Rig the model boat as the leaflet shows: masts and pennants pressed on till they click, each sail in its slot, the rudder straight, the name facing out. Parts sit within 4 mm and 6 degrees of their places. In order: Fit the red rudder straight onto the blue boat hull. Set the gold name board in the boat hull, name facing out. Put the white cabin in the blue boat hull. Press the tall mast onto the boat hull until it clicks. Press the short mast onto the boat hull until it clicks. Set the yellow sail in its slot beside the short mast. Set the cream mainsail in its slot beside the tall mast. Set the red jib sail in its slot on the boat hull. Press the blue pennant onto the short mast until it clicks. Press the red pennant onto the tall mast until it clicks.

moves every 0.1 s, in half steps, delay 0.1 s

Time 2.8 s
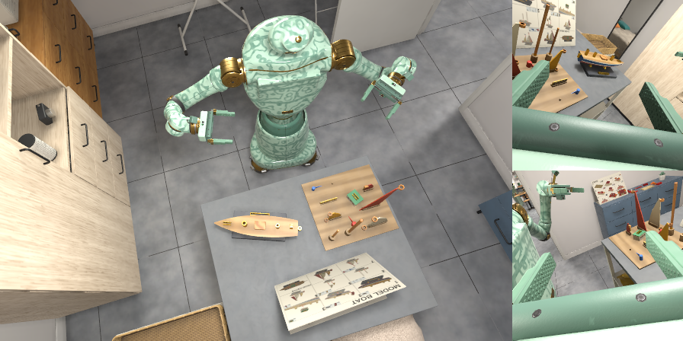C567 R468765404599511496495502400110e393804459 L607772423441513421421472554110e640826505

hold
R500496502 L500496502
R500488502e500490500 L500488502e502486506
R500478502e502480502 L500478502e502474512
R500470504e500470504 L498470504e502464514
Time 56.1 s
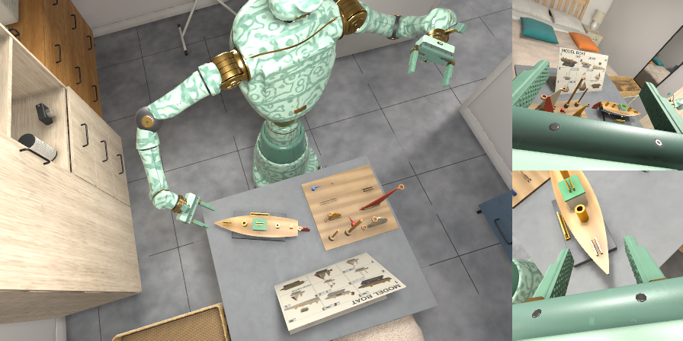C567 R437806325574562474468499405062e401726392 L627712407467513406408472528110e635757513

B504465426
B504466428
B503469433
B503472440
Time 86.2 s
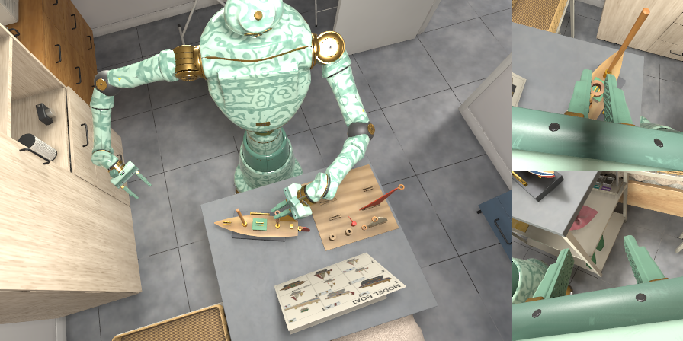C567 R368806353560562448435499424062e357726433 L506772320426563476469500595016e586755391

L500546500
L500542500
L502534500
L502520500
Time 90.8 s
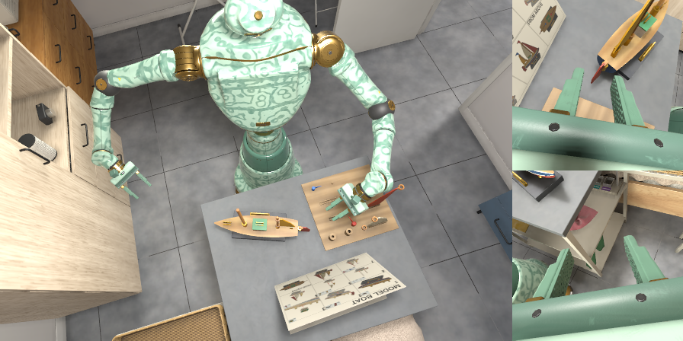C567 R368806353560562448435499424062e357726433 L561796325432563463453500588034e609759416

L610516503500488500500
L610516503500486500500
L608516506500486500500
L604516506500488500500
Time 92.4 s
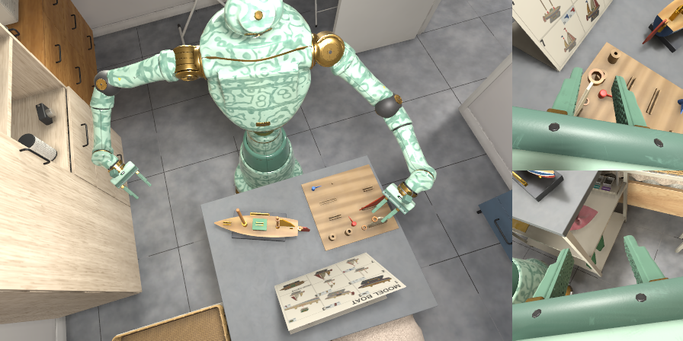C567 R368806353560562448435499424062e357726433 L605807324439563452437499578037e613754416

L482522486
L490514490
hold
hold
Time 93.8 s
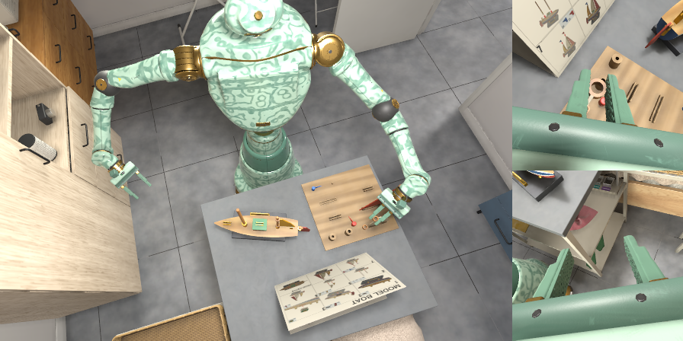C567 R368806353560562448435499424062e357726433 L601807321440564452437500578018e611754414

L452446501500506502500
L430442500500506502500
L420440500500508500500
L416438502498508500500
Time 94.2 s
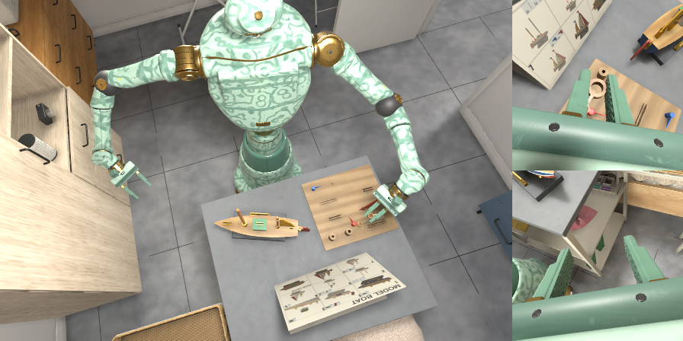C567 R368806353560562448435499424062e357726433 L591796321439564454439499579018e614753418

L414436502498508502500
L414438502500508502500
L416438500500510500500
L414436500500510500500
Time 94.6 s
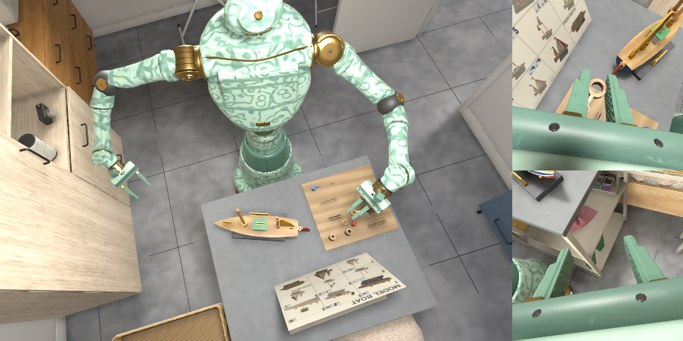C567 R368806353560562448435499424062e357726433 L572782321436564457444500583018e615751417

L414436502500508502500
L416438502500508502500e479496464
L416438502500508500500e473494459
L416436500500508500500
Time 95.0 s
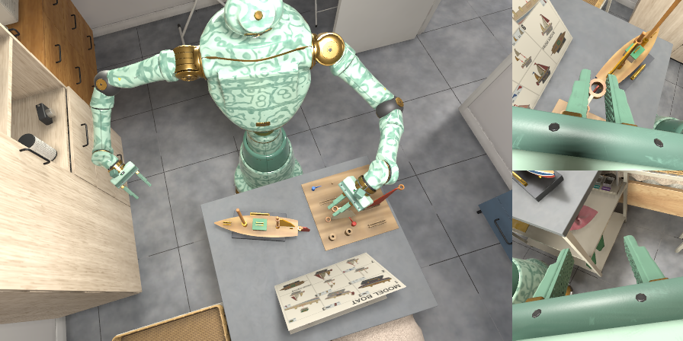C567 R368806353560562448435499424062e357726433 L553768321433564461449499586018e612750409

L416436500500508500500
L416438500500508500500
L416438502500508500500
L416438502500508500500
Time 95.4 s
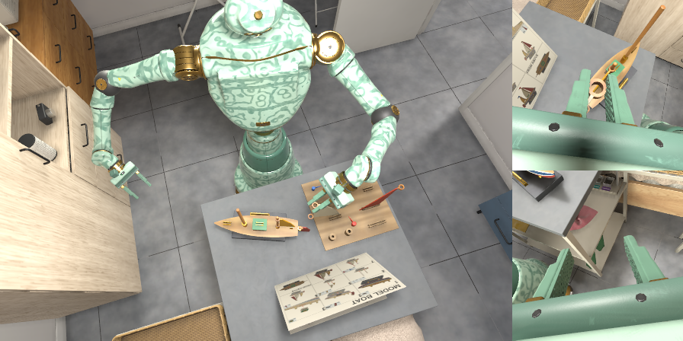C567 R368806353560562448435499424062e357726433 L535755321431564465455499589018e605746399

L416438502498508502500
L416436502500508502500
L416436502500506500500
L416436502500506500500e441466453
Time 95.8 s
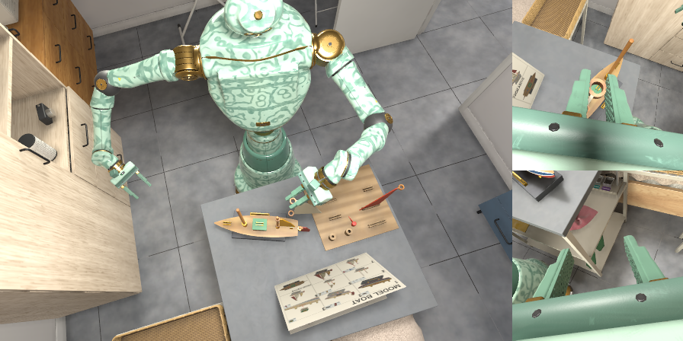C567 R368806353559562448435499424062e357726433 L516741321429564470460499592018e595739388

L416438500498508500500
L414438502498508500500
L412446502500506500500
L408458502500506502500
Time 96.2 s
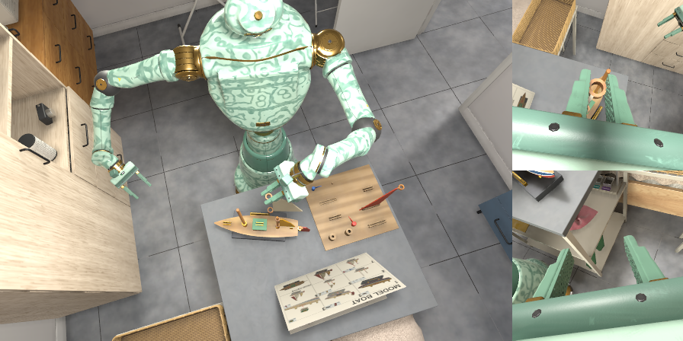C567 R368806353559562448435499424062e357726433 L497727321428564474465499594018e582730378

L406480504
L410502504498502500500
L430514504498502500500
L454516503e462512497
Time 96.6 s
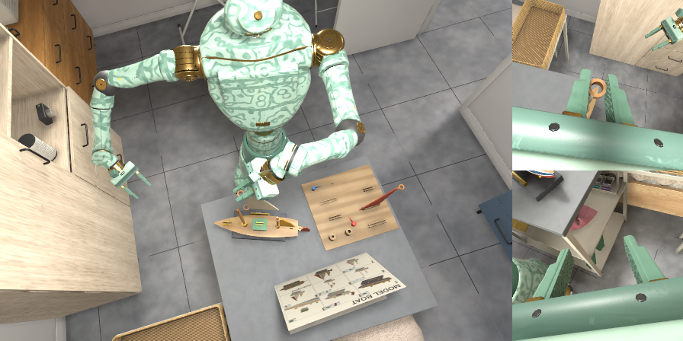C567 R368806353559562448435499424062e357726433 L477722322427564476469499595018e566724373

L478512503
hold
hold
hold
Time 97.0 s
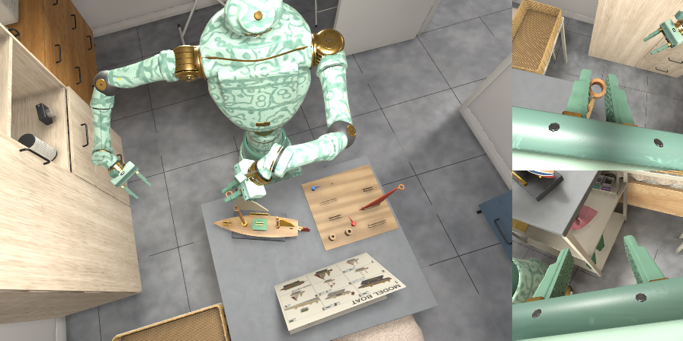C567 R368806353560562448435499424062e357726433 L470725322427564476469500595018e561726372

L502506500500502500500
L502512500
L502514500
L500510500
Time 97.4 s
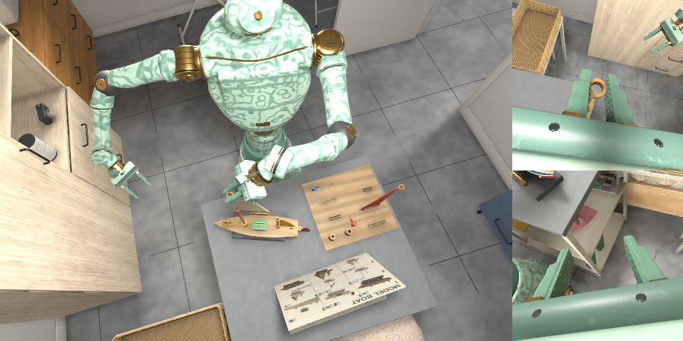C567 R368806353560562448435499424062e357726433 L471727322426564477470500595018e562727372

L500508500
L500510500
hold
hold
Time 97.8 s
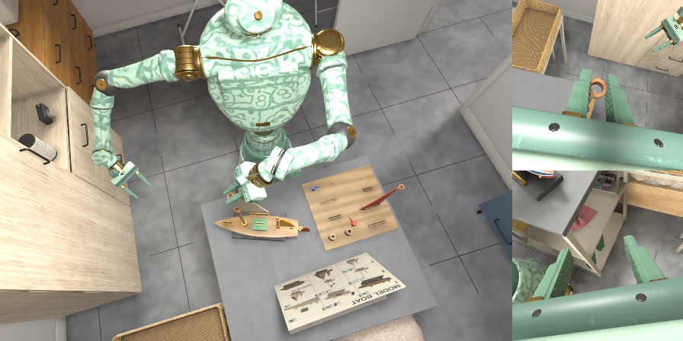C567 R368806353560562448435499424062e357726433 L471729322426564477470500595018e562728373

hold
L500516502
L500536500
L500546500
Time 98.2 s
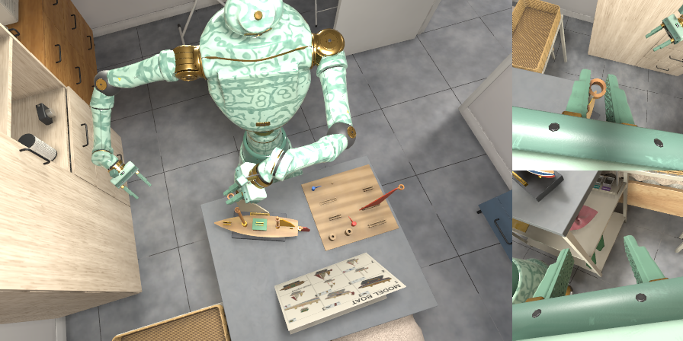C567 R368806353560562448435499424062e357726433 L471731322426564477470500595018e562729373

L502548500
L502550500500500498500
L500552500
L500552500
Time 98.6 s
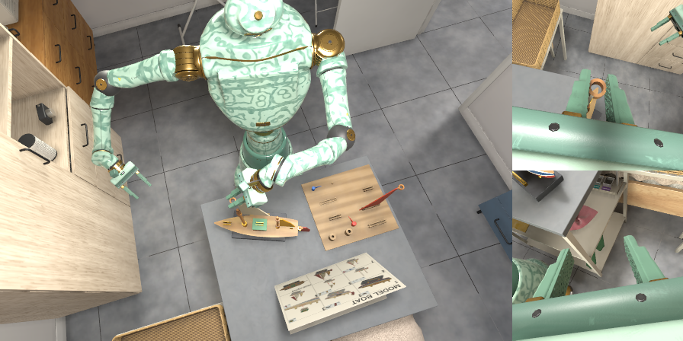C567 R368806353560562448435499424062e357726433 L471742322427564477470500595018e563736375

L502552500
L502550500
L500550500e496534514
L500552500
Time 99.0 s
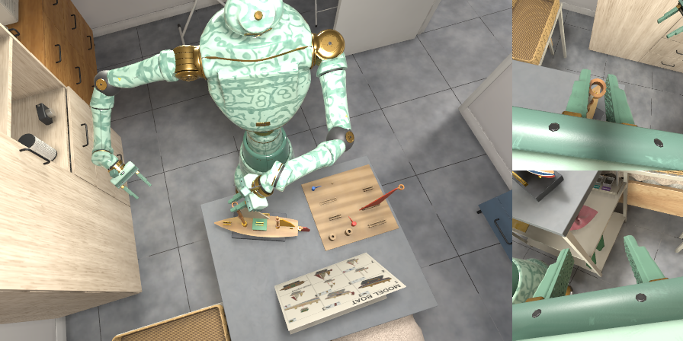C567 R368806353560562448435499424062e357726433 L471754322427564477470500595018e564742377

L500550500
L500544500
L500538500
L500522500
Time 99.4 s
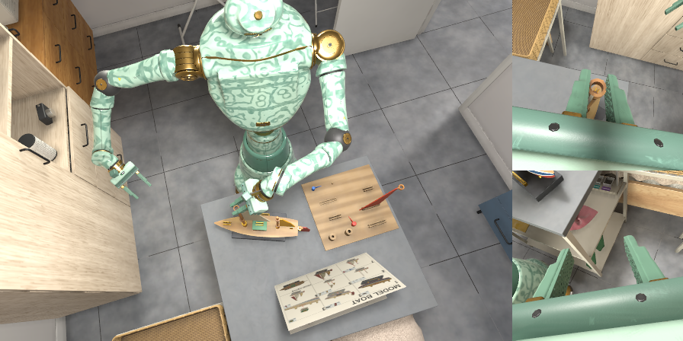C567 R368806353560562448435499424062e357726433 L471764322427564477470500595018e563748380

hold
hold
hold
L502504502500498500500
L504510504
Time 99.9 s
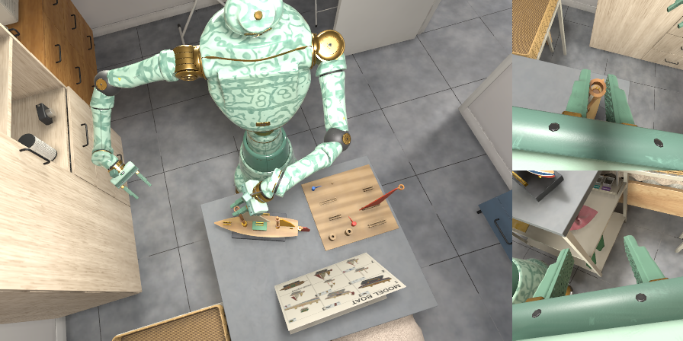C567 R368806353560562448435499424062e357726433 L471766322427564477470500595018e563750380

L502512502500498500500
L502512500
L500512500
L500510502
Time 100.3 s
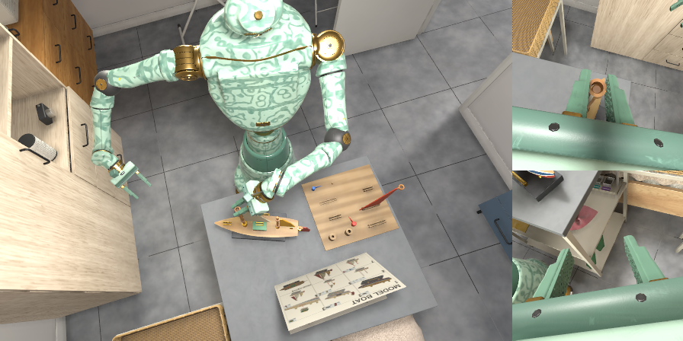C567 R368806353560562448435499424062e357726433 L471769322427564476468500595018e564751381

hold
L502500500
hold
hold
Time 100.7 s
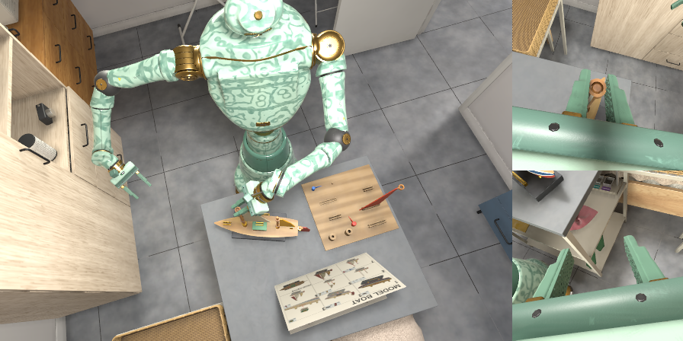C567 R368806353560562448435499424062e357726433 L471770322427564476468500595018e564752382

L500514500
L500528500
L500534500
L500532502
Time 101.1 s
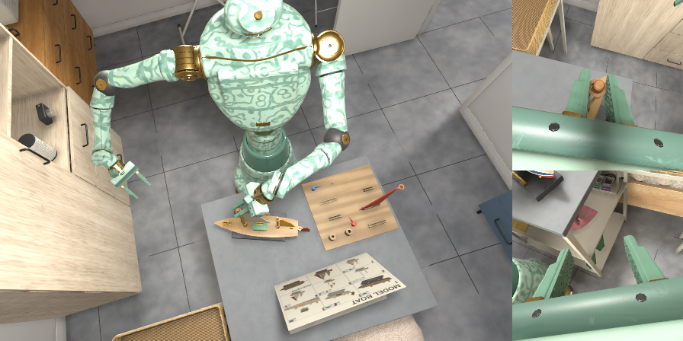C567 R368806353560562448435499424062e357726433 L471774322427564476468500595018e563753383

L502530502
L502526500
L500520500
L500514500
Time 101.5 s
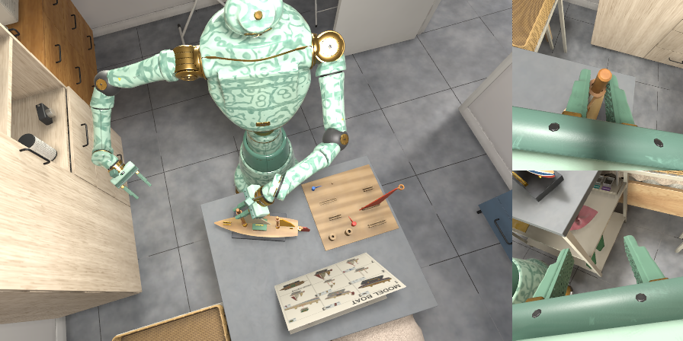C567 R368806353560562448435499424062e357726433 L471780322427564476468500595018e563756384

L500512500
L500512502
hold
L502504500
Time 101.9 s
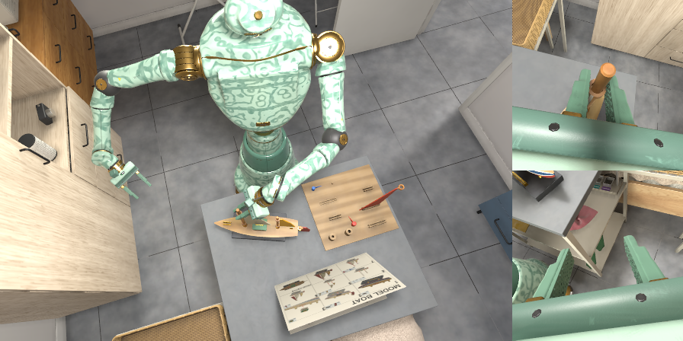C567 R368806353560562448435499424062e357726433 L471782322427564476469500595018e563757385

hold
hold
L500500500
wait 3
L500500500500500500515
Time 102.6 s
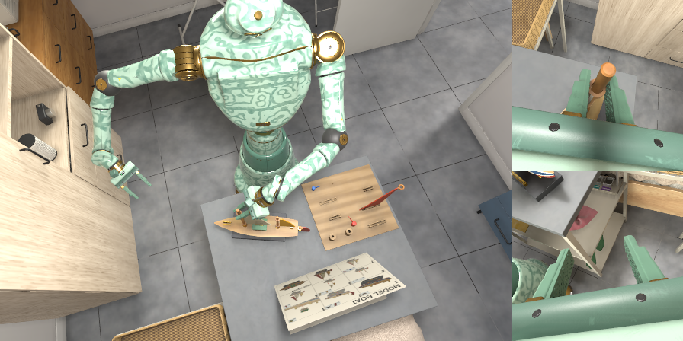C567 R368806353560562448435499424062e357726433 L471782322427564476469500595018e563757385

hold
hold
hold
L502498500
L514490506
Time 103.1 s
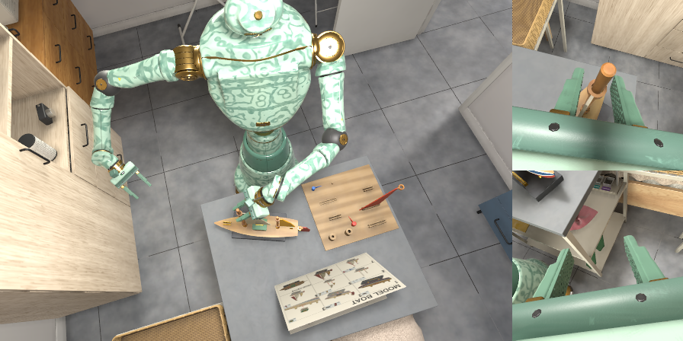C567 R368806353560562448435499424062e357726433 L471782322427564476469500595033e563757385

L530478511
L546470515
L560466517
L578476518500498502500
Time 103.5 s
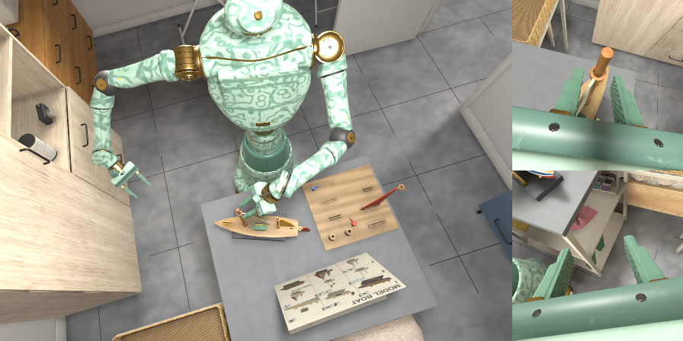C567 R368806353560562448435499424062e357726433 L479777325427564476468500595033e569757386

L594492520500496502500
L603504522500494502500
L605506522500494500500
L605508522500494500500e573506556
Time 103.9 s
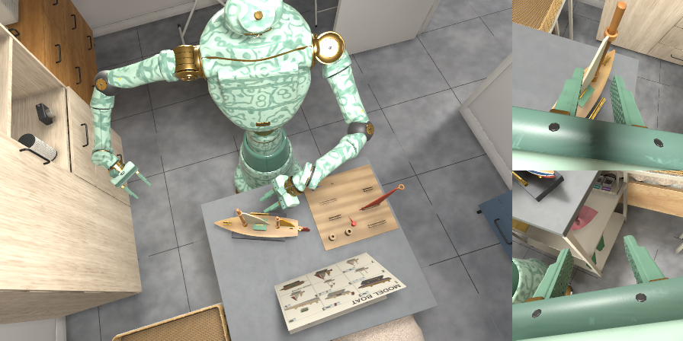C567 R368806353560562448435499424062e357726433 L499776329427563473464500593033e586757393

L604508520500494502503
L604506520500494502500
L604506520500492502500
L604508520500492502500
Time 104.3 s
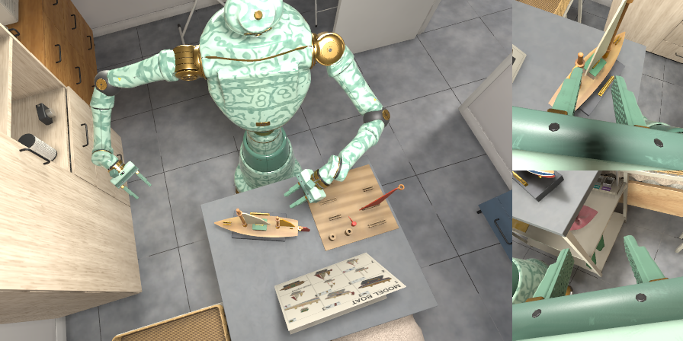C567 R368806353560562448435499424062e357726433 L522777334428562468460500591036e602757406

L604508520500494500500
L604506520500494500500
L602506520500494502500
L602506520500494502500
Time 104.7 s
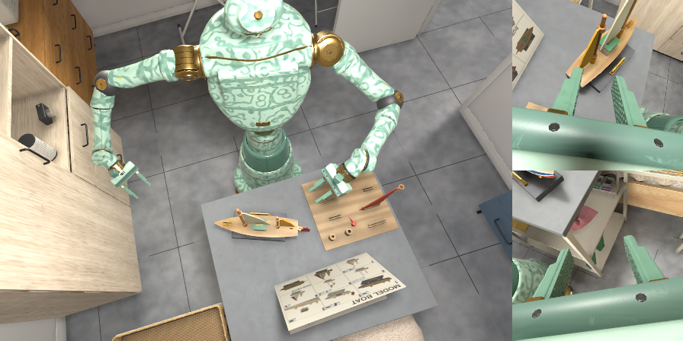C567 R368806353560562448435499424062e357726433 L545778338430562464455500589036e615753420

L604506520500492502500
L604506520498492500500
L603506522500494500500e527470551
L602506520500494502500
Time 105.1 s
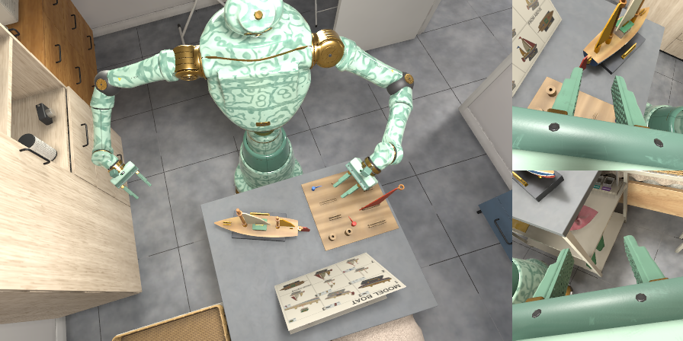C567 R368806353560562448435499424062e357726433 L568780343431561460450500586036e624746433

L602508520500494502500
L602508520500494500500
L602508520500492500500
L602510520500492502500
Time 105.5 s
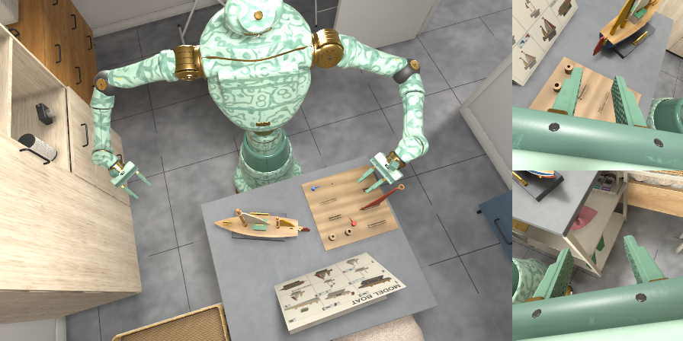C567 R368806353560562448435499424062e357726433 L591781347433560456445500584036e628739442

L602514520500494502500
L600520520500494500500
L600522520500492500500
L596526520500492502500
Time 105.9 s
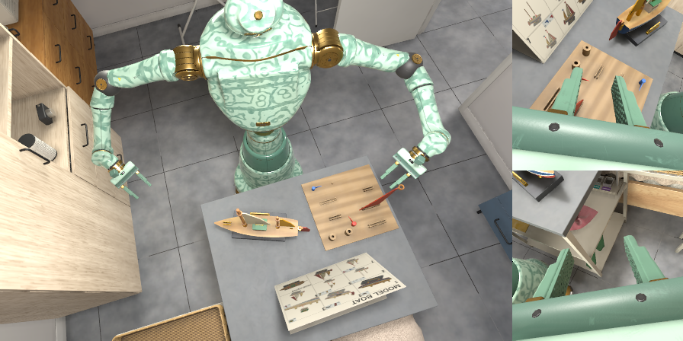C567 R368806353560562448435499424062e357726433 L613784352435559452441500581036e630735446

L590530518500494502500
L572528514500496500500
L552522509500496500500
L526514505
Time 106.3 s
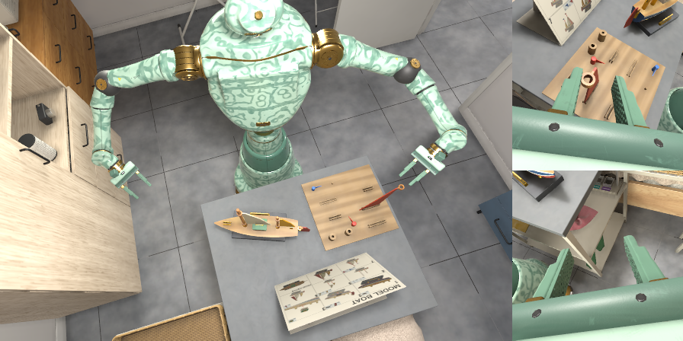C567 R368806353560562448435499424062e357726433 L631790356436558449437500578036e629738443

L508504502
L500502500
hold
hold
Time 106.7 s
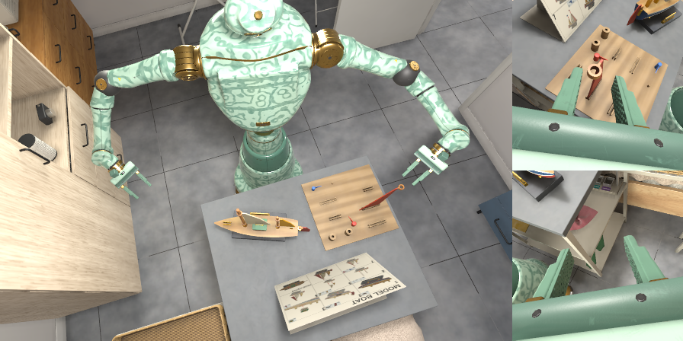C567 R368806353560562448435499424062e357726433 L633791356436558449437499578036e628739441

L500500500
L498504496
L490514486
L482520480502502500500
L478522479
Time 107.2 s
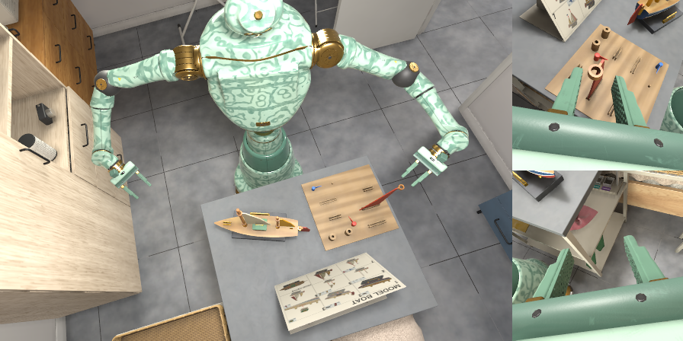C567 R368806354560562448435499424062e357726433 L632792355436558449437499578036e627741439

L478524481
L480522482
L484518486
hold
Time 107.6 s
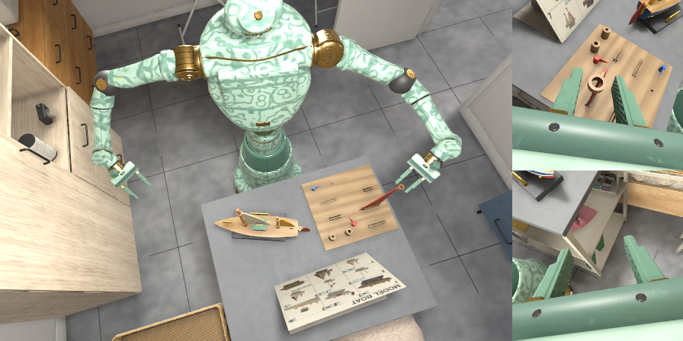C567 R368806353560562448435499424062e357726433 L628797350436558450438498578036e625744436

L498502498
hold
L500500502498500500463
hold
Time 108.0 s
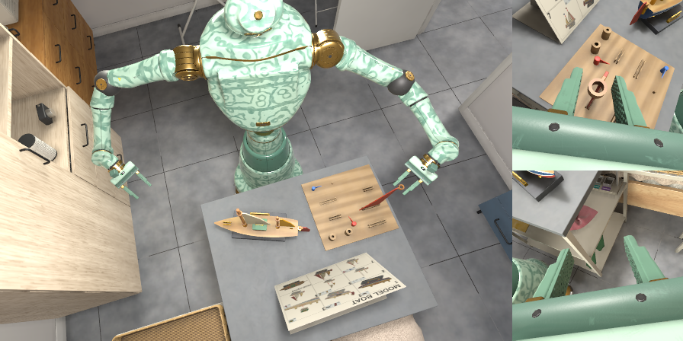C567 R368806353560562448435499424062e357726433 L627798349436558450438499578036e625745435

hold
hold
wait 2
L500480500
L498460500
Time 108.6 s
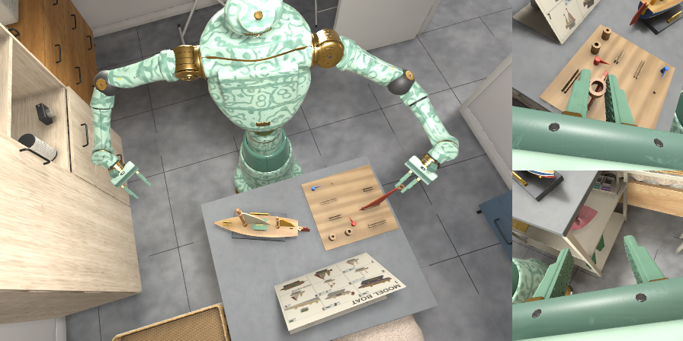C567 R368806353560562448435499424062e357726433 L626798350436558450438499578018e625745436

L488454502
L474458505500502500500
L448464507500504500500
L424466512500506500500
